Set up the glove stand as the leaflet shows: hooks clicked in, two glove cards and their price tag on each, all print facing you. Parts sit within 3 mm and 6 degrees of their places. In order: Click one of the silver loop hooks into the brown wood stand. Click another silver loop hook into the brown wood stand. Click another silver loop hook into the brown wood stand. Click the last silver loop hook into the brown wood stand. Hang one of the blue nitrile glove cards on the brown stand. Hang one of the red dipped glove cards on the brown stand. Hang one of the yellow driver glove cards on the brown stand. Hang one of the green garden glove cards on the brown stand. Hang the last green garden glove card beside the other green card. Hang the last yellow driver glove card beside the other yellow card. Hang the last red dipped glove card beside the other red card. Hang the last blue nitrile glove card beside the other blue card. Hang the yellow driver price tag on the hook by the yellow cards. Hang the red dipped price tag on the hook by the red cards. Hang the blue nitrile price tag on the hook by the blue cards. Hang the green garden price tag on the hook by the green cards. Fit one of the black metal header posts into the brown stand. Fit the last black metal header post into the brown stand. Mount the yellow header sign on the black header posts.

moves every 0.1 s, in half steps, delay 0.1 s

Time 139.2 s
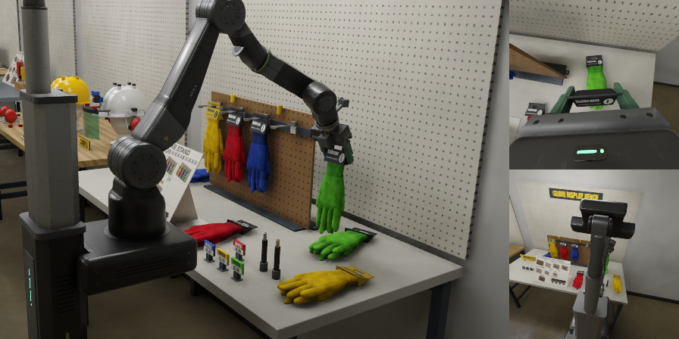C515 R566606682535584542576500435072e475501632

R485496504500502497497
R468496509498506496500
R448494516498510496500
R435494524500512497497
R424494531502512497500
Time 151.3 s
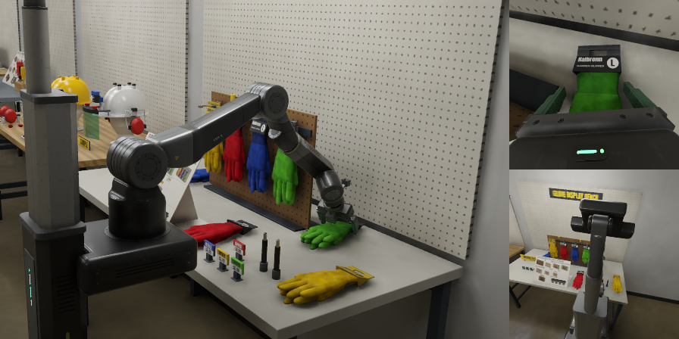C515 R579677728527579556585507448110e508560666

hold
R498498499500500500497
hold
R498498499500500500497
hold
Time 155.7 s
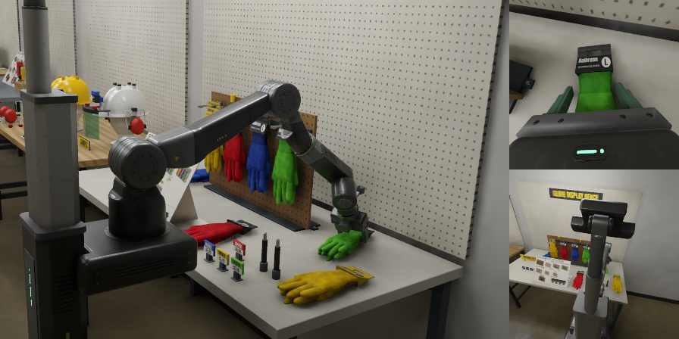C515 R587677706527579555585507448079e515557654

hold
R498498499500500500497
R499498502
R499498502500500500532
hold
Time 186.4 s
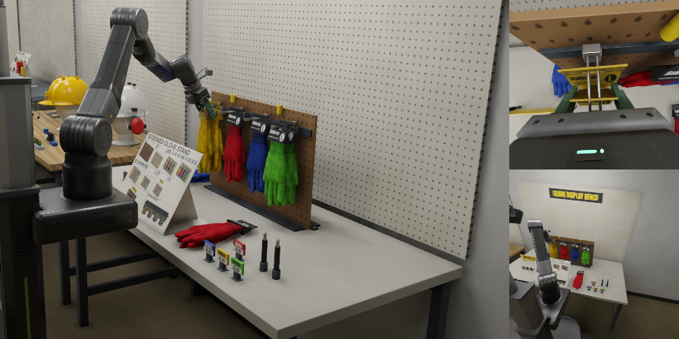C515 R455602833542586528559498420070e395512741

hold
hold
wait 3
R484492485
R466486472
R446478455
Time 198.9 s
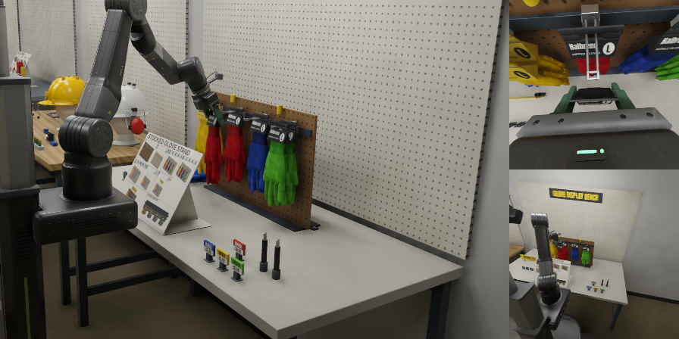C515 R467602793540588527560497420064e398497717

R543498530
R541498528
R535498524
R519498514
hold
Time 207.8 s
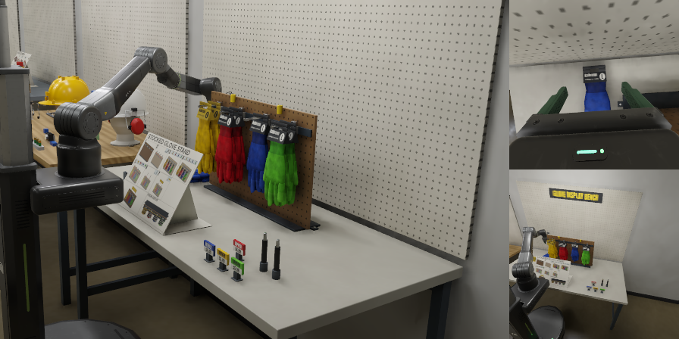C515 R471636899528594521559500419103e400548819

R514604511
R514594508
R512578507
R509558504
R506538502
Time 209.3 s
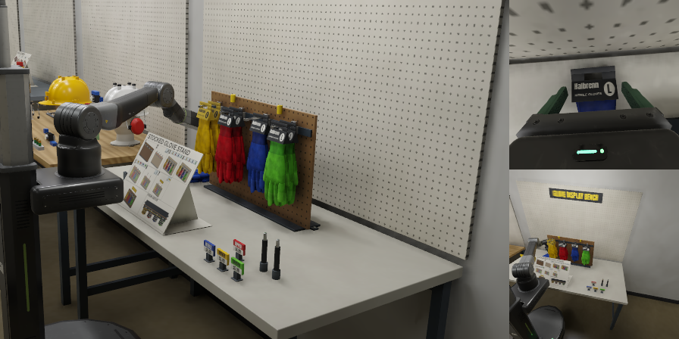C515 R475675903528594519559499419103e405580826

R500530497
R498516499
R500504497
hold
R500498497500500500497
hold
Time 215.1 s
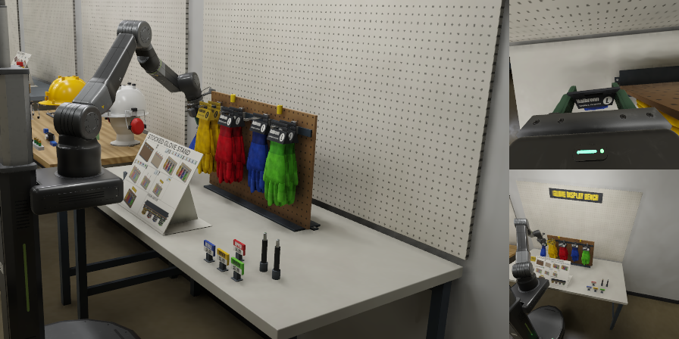C515 R448626882532592523558500419066e386522807

R466448475515498484500
R477448480511498488500
R486460485506500492500
R493478492
R497492498501500498497
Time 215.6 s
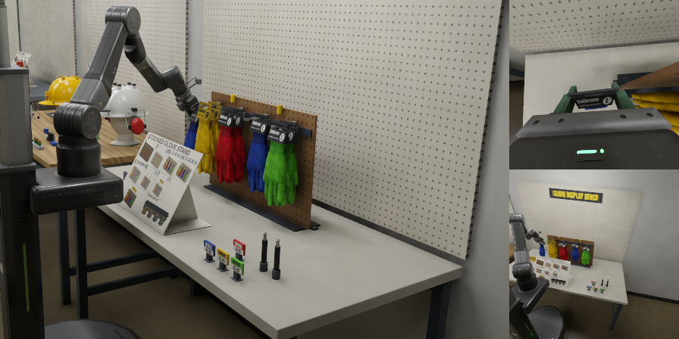C515 R441615878543584532559500419064e378510797

R500496497
hold
hold
hold
R491482486
R483464472501500498500
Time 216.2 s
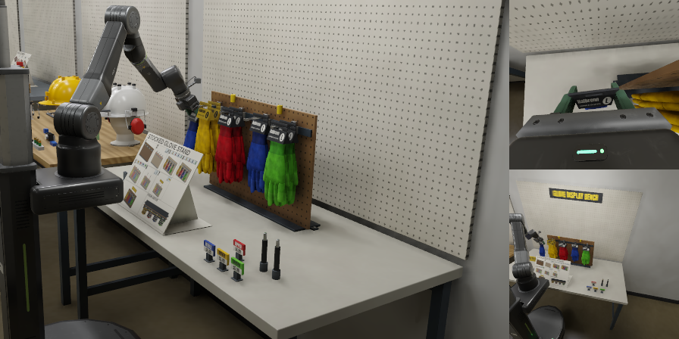C515 R441615878544584532559500419063e378510797

R473440455
R467426441501500498500
R466414432501500498500
R470412430502500497500
R479414427
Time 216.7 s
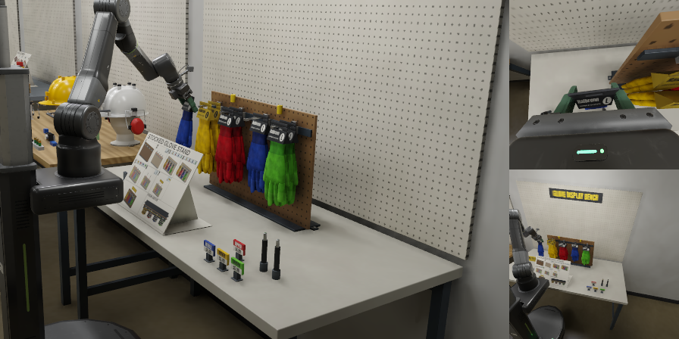C515 R434599866545583533559500419063e370498781

R487416423503500500500
R496420418504500501500
R507424413506498499500
R520428410504498498500
R530434410504498498500
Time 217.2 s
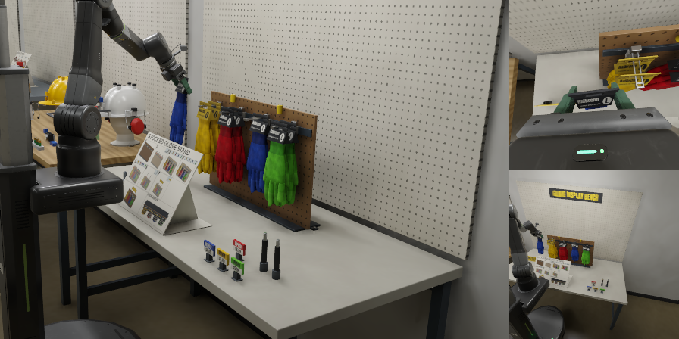C515 R431578846546581536560502420063e362488755

R541442411505500496500
R550448410504500495500
R557452410502500494500
R563454412502502494500
R566456415502504494500
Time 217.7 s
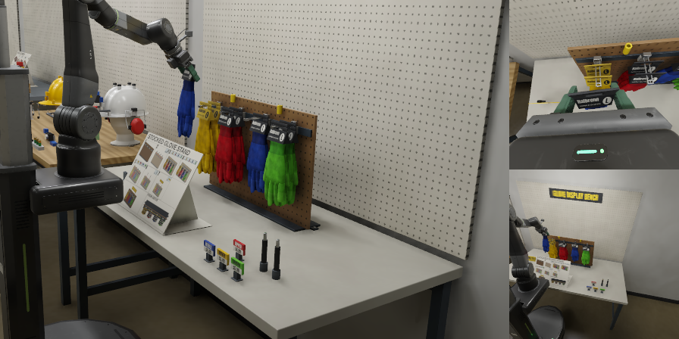C515 R441563822548578540561503421063e355485735

R566458415500504493500
R566458412499504492500
R566458412498506493500
R566456412496506495500
R567458413496506495500
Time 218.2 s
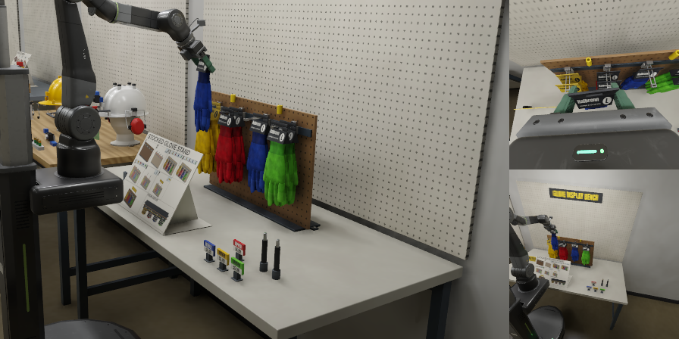C515 R458552798554575539559500419063e350485730

R567460413496506495500
R566462412495506496500
R566464412496504499500
R566468412
R562486417
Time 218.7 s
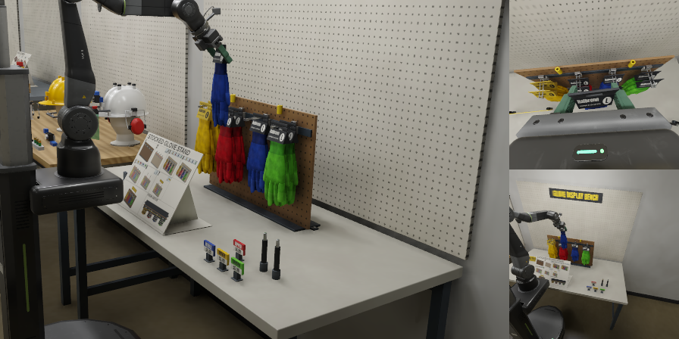C515 R475541774557575534555496417063e352485732

R555514426
R537556453501498498500
R521592478503496500500
R510610493504498501500
R507612498506498499500
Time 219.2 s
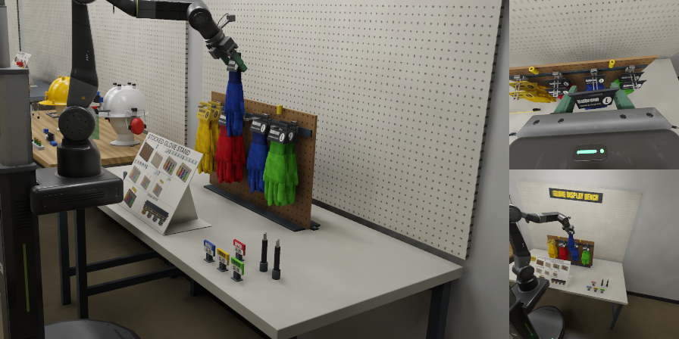C515 R487551759557574536557497418063e363485734

R506612499
R504612498
R503612500498502499500
R503608500497502500500
R500598500
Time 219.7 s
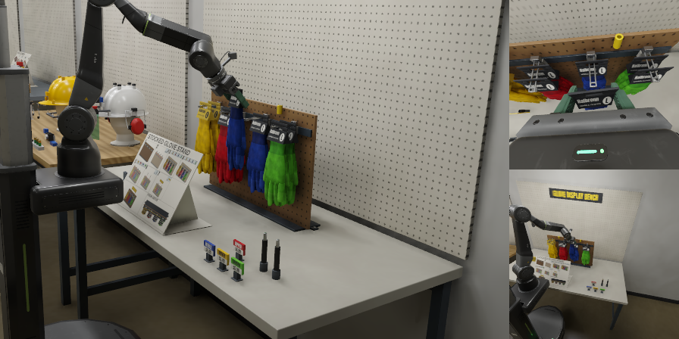C515 R489581758557573538557498418063e377487736

R500584500496502502500
R499562502
R496542502
R496520499
R498506499
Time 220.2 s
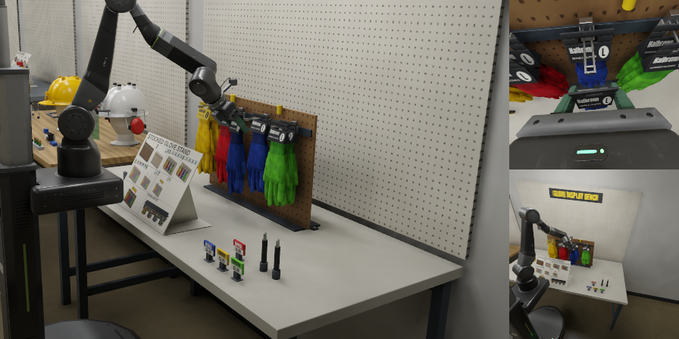C515 R490602758557574535556496417063e390491739

hold
hold
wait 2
R496496502
R495496504
hold
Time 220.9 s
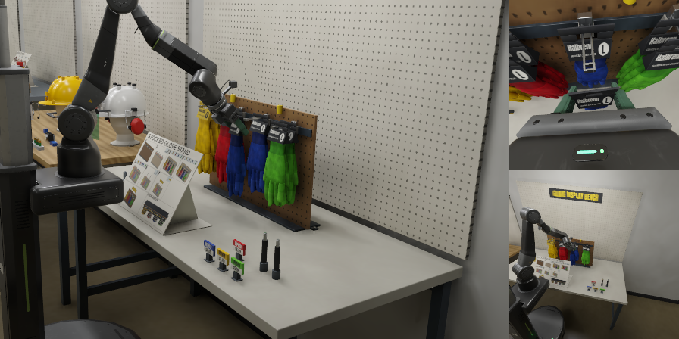C515 R490602758557574536556497417063e390492739

hold
hold
R512498511
R526496522
R537498530
R542498531
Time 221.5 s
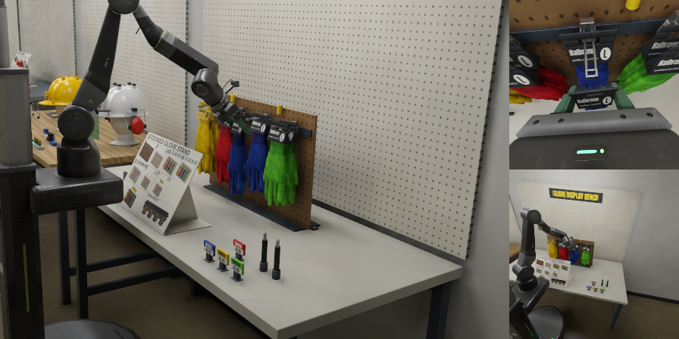C515 R492602761557574536556496417063e392492740

R539498531
R533498527
R516498515
R504498505
hold
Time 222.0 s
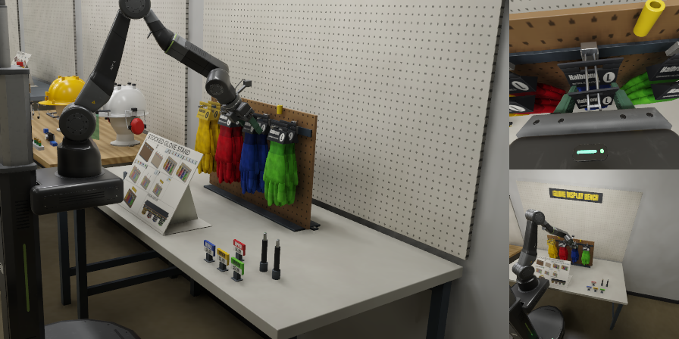C515 R502602768557574535556497417063e399496744

hold
R498500499500500500496
R497500500500500500539
R496500499
hold
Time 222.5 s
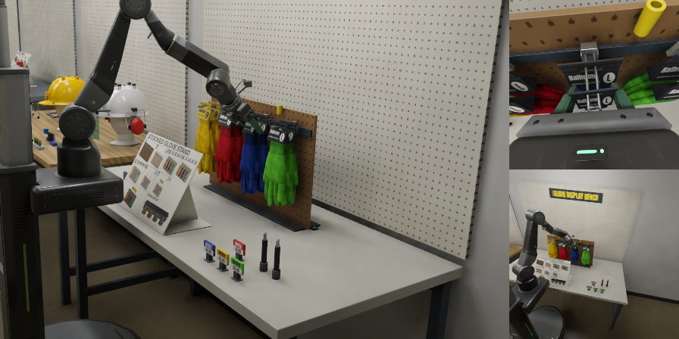C515 R502603768557574536556497417063e399496744

hold
hold
hold
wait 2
R484486491
R470472477
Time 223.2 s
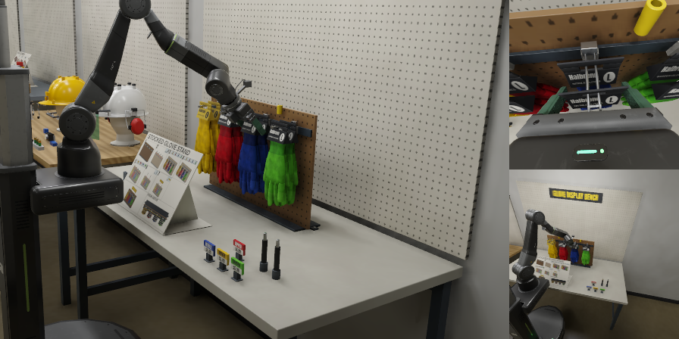C515 R502603768557574536556497417102e399496744

R454458458497500500500
R447462443496502502463
R460492423494502508500
R477528403489502514500
R489550394487500518500
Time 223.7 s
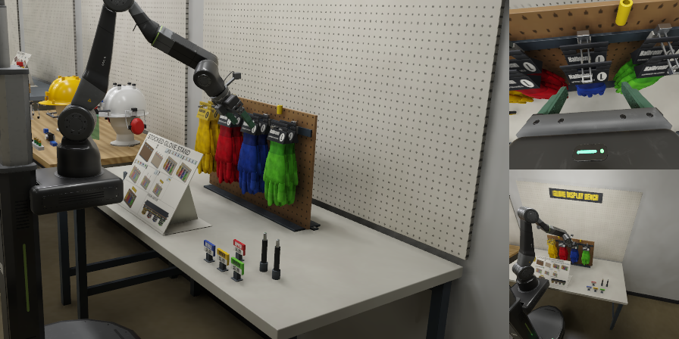C515 R491596755556576533555496417099e388491738

R493554395485500516500
R493554395486502515500
R492554397488502516500
R492554397488500516500
R492554397488500516500
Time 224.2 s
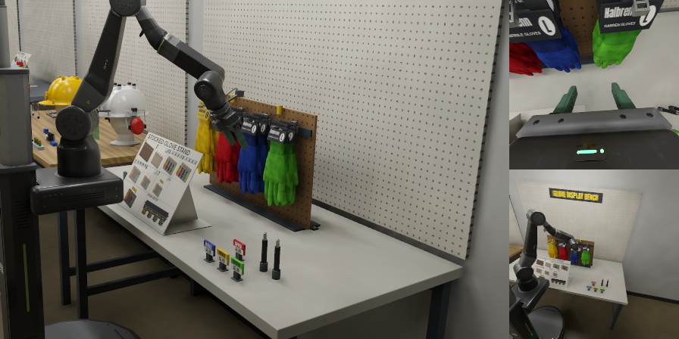C515 R489610727543587524556495417065e398495731

R492554397489500514500
R494552398490500513500
R492552400492500514500
R491552398492500514500
R491552398493500512500
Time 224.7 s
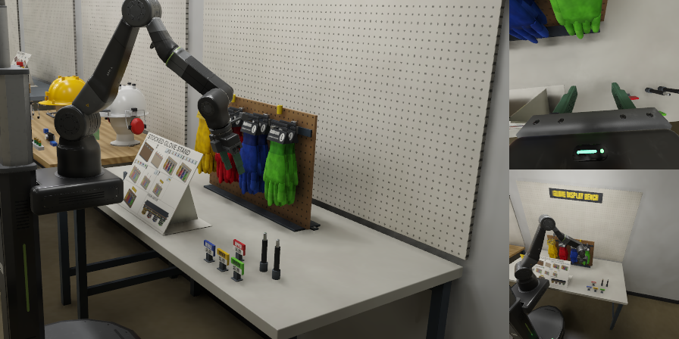C515 R487625700530594517557496418065e411502719

R492550400492500511500
R494550398492500511500
R494550398493500512500
R492552400494500511500
R492552400494500511500
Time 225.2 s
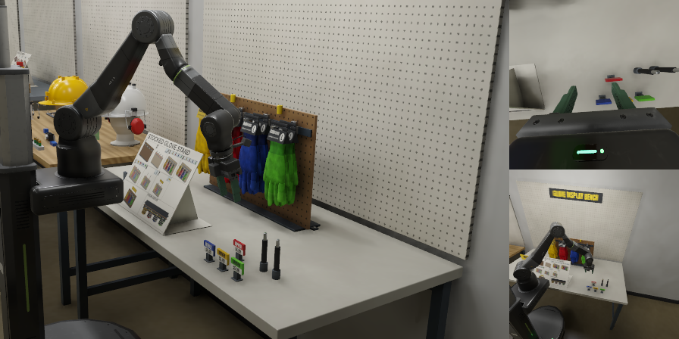C515 R485639672519597512558499418065e422514704

R494554401492500511500
R493556405492500511500
R494558421493500510500
R494556438495500506500
R496546462496500505500
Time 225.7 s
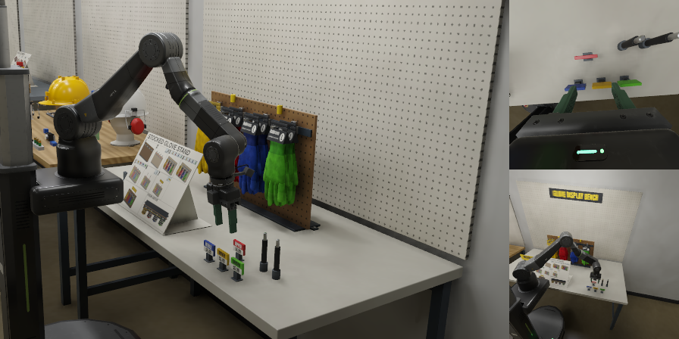C515 R483654647509599507558501418065e430530689

R498534483495500504500
R498518496
R499506502
hold
hold
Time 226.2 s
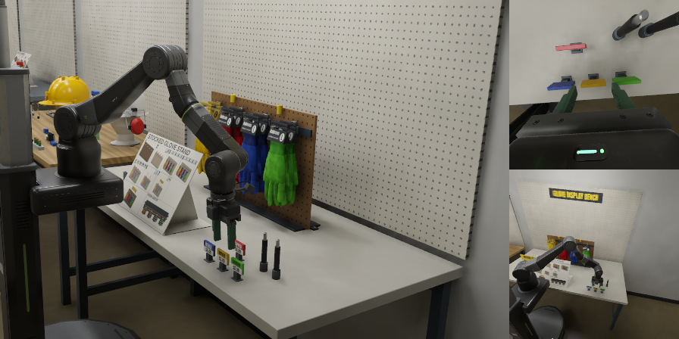C515 R482662642506600504558500419065e433537685

R496510502
R494522501
R493530500
R496532499
R497528500
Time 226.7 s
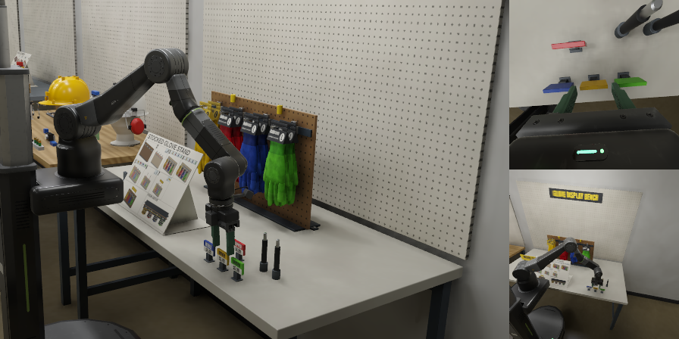C515 R482667641506600504558500418065e434540684

R497520500
R497510500
R499502502
hold
R499498502500498500460
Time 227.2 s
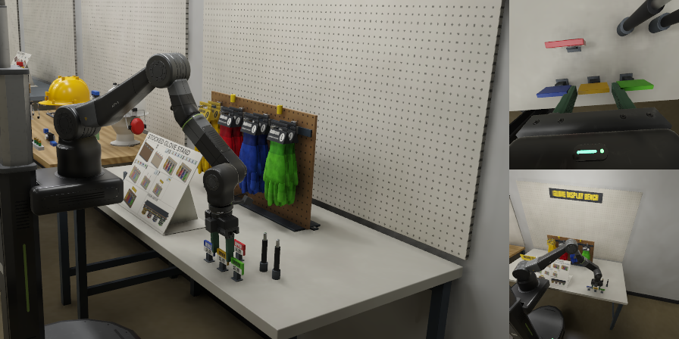C515 R482671642506600504558500418065e435543683

R497498500500498500460
R497498500500500500460
R499498502500500500460
R499498502500500500490
R499500502500500500490
R497496500500500500490
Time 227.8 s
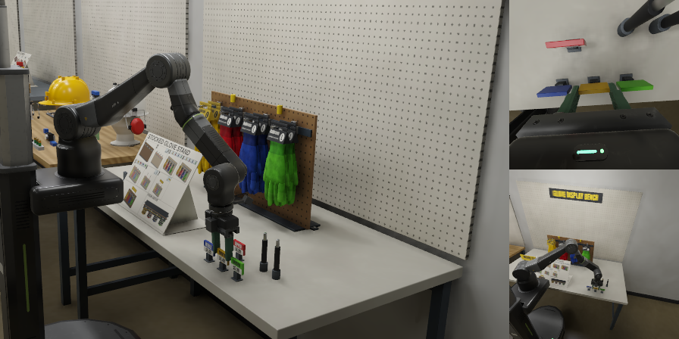C515 R482671642505600504558500419055e435543683

R497478500
R498454503
R495428516
R491412536
R486410559
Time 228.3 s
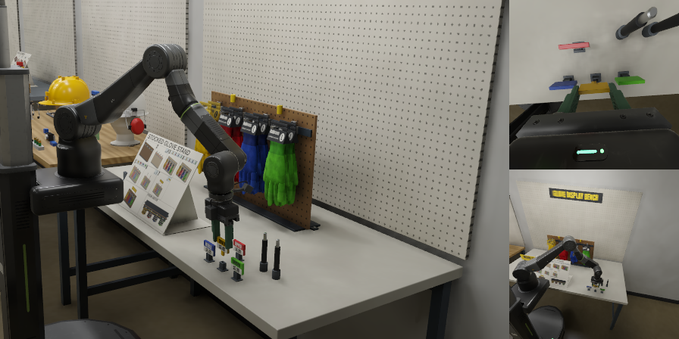C515 R481660644506600504558500419055e432536686

R481416576
R478424583
R478428586
R479430589
R478430590
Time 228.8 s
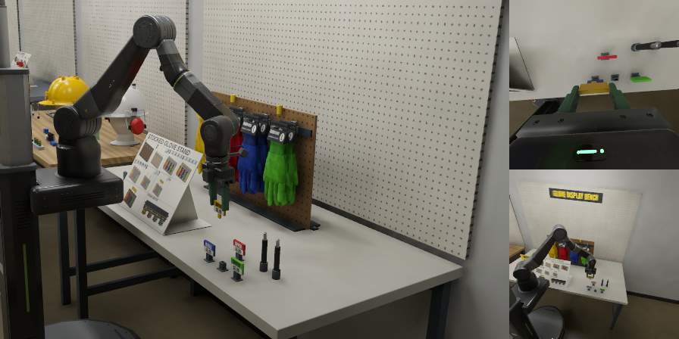C515 R477639664506600504558500419055e423516701

R475432591
R476432589
R478432590
R478432590
R478432590
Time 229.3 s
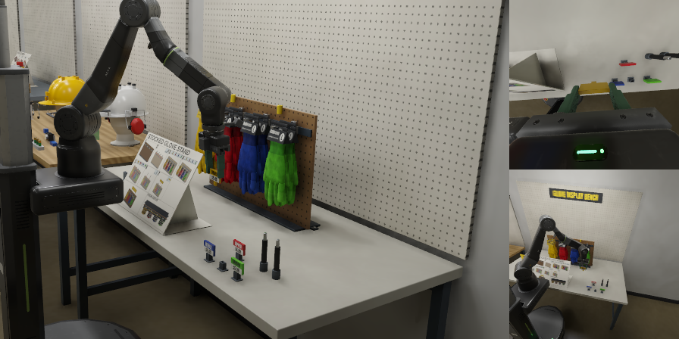C515 R471621689506600504558500419055e409502717

R476432592
R476434592
R476434592
R478438593
R480440597
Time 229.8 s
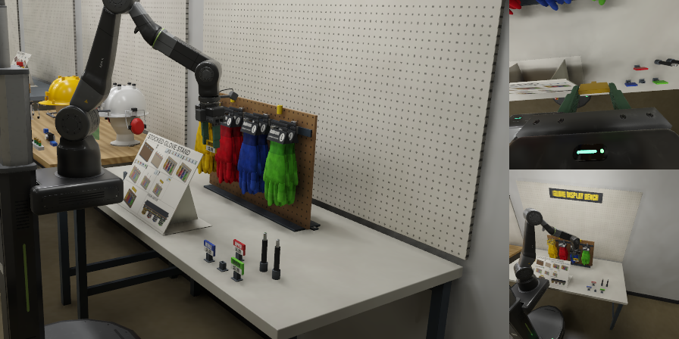C515 R466604713506600504558500419055e391492730

R479446599
R476450602
R475456604
R474460605
R473464607
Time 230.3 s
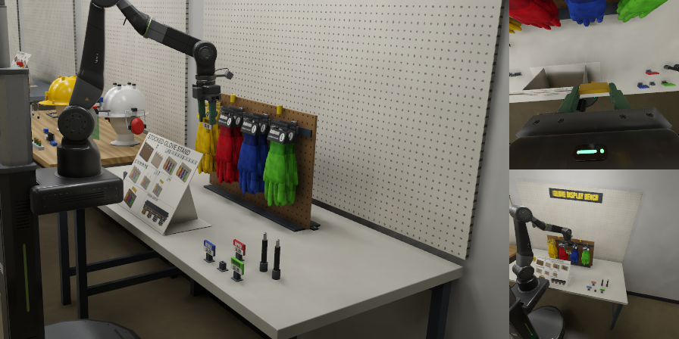C515 R461590740505600504558500419055e377488737

R472468609
R472474609
R472480609
R473482610
R474484613
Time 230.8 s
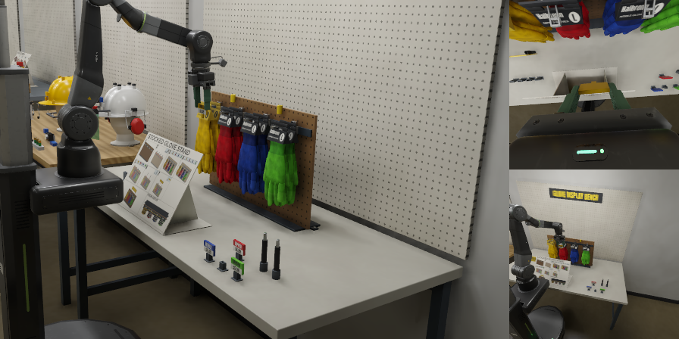C515 R454583769506600503558500419055e370487741

R474484613
R474484613
R475484611
R475486611
R478488613
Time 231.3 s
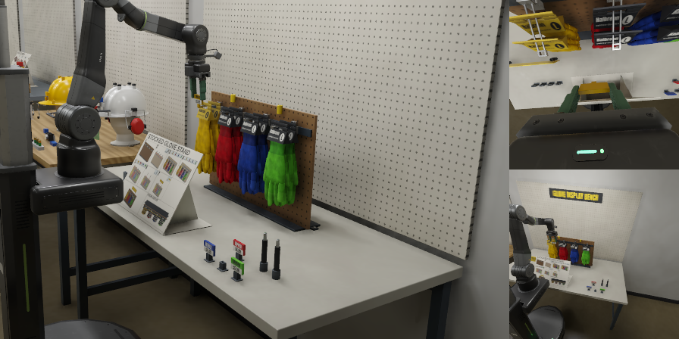C515 R447579798506600503558500419055e371488748

R482488611
R490494600
R498502583
R509510559
R515512534
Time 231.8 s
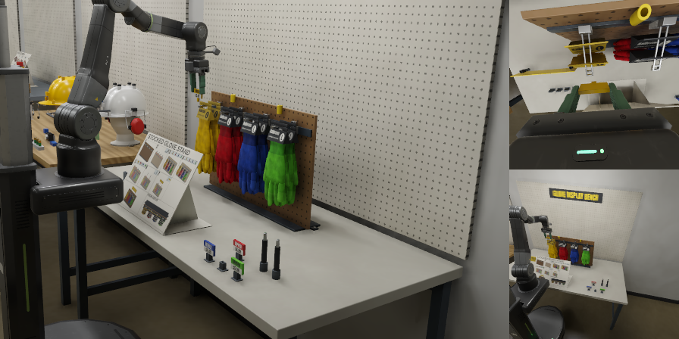C515 R445578825505600504559500419055e376491762

R510508513
hold
hold
R498498499
hold
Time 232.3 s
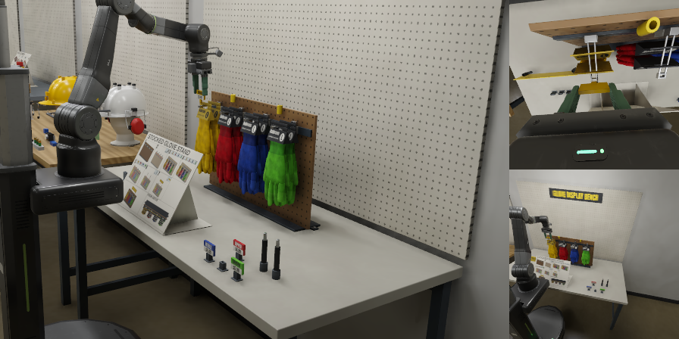C515 R447579827505600504559500419055e378493766

hold
R500498497
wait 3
R498500496501502498500
R498502496501502496500
R495502496500500493500
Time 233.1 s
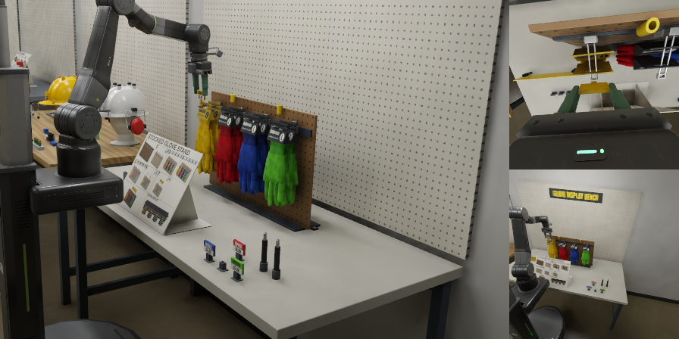C515 R447580827506600504558500418055e378493766

R495502496
R495504496501500496500
R498506496
R500508497
R501508498
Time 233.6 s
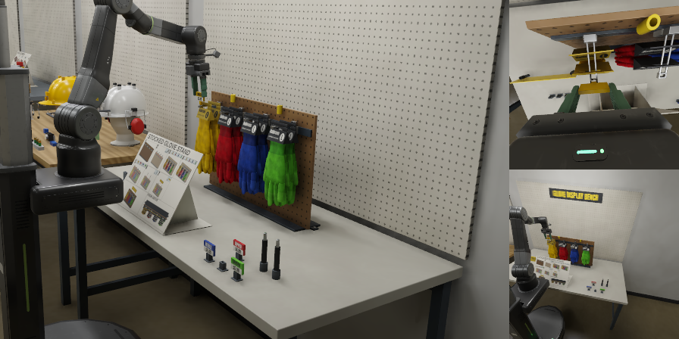C515 R447581827510599504558498419055e377493765

R500510497
R498510499
R498510499
R498510499
R500510497
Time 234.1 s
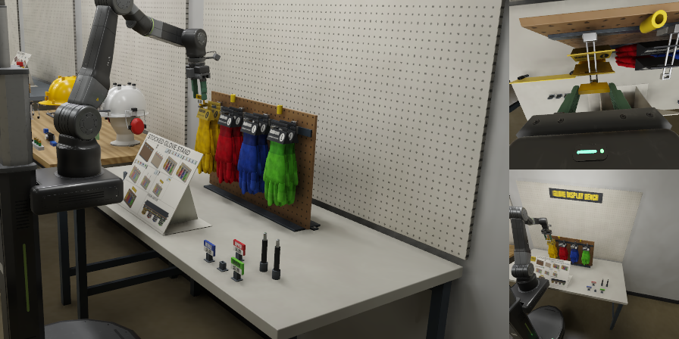C515 R447584827510599504558498419055e377493766

R500508497
R500506497
hold
R498500499
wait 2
R498500499500500500510
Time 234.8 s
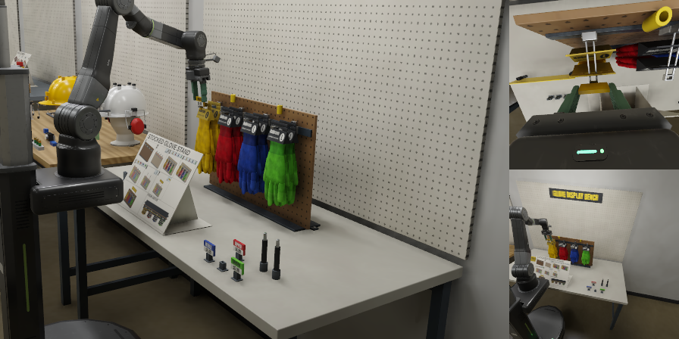C515 R447586827510599504558498418055e378493766

hold
hold
hold
hold
R500498497
R496490495
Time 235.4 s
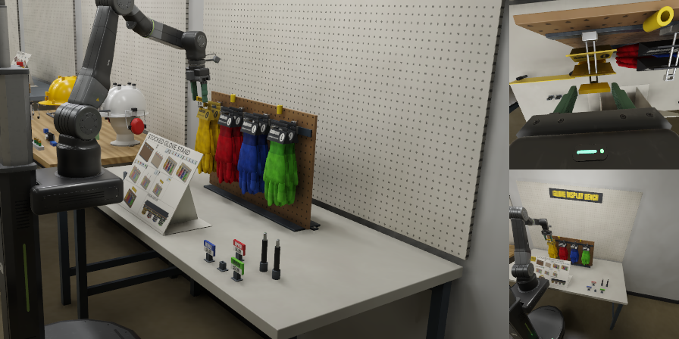C515 R447586827510599504558498418065e378493766

R492472491
R490464473
R501476438
R515502409
R525524399
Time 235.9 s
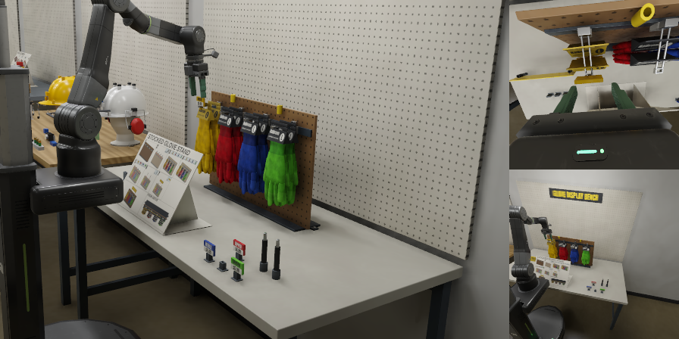C515 R446581821510599504558498418065e375491761

R528538399
R530544400
R530546400499498502500
R530546400
R530546400
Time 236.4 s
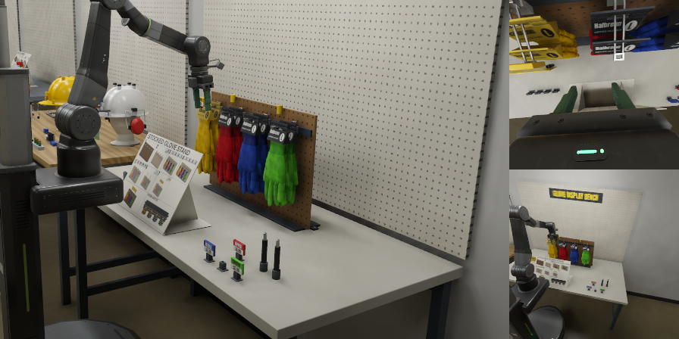C515 R453591794509599505558498419065e376489752

R530546400
R531546401
R531546401
R531546401
R530546400499500502500
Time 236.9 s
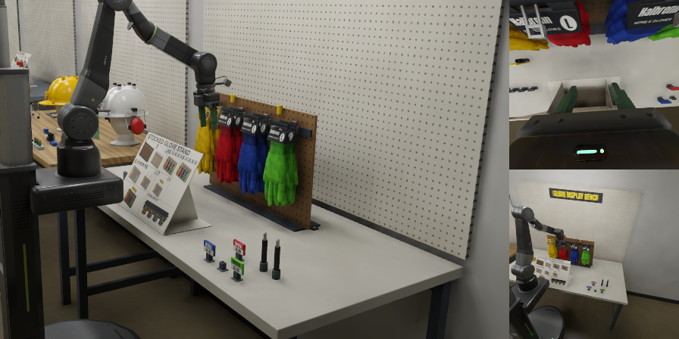C515 R461603768509600505559499419065e383490747

R530544400
R531546401
R530546403
R530546403
R528544401
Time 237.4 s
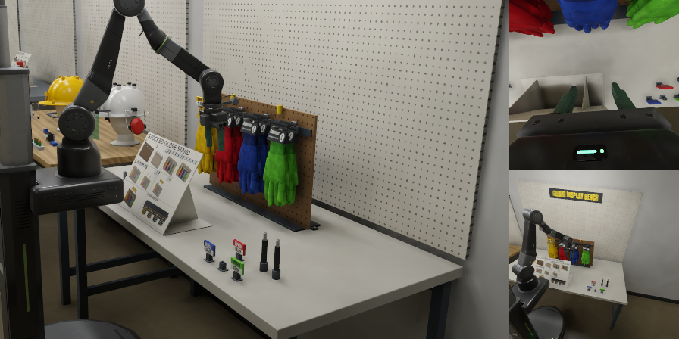C515 R469616741508600505559500419065e396494741

R528546401497498500500
R530546403
R531546401
R530544403
R528546401
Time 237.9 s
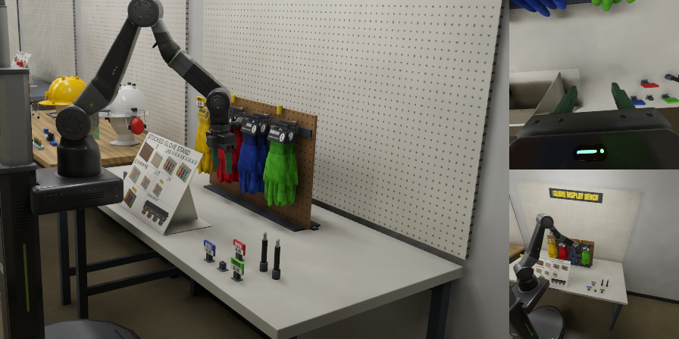C515 R477629714507600504560499420065e412502730

R530546403
R530544403499500502500
R529544404
R527546403
R527548403
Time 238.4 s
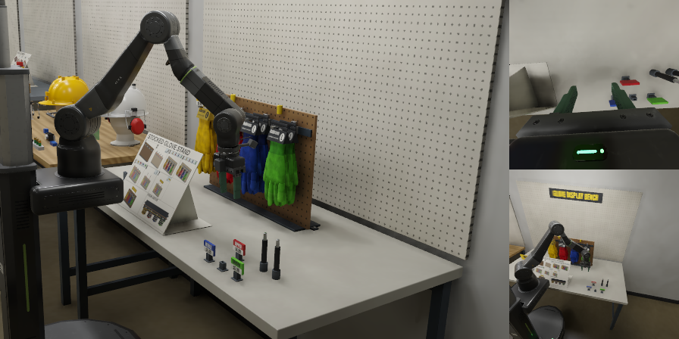C515 R485641688506600505560500420065e425515715

R529548404
R527550413
R521552428
R513550450
R507542473
